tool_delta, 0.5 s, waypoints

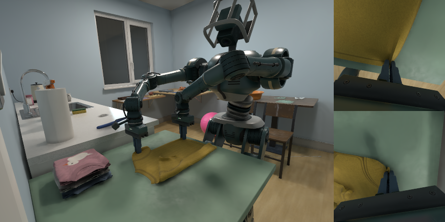R -145 327 664, 1 100 0, -70 0 72, 3. L 70 328 794, 0 100 0, -70 0 72, 4. Base. Camera 1182, -1 23 97, 100 5 0

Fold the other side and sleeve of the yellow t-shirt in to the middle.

R500498487500500499498 L500497495496500500501
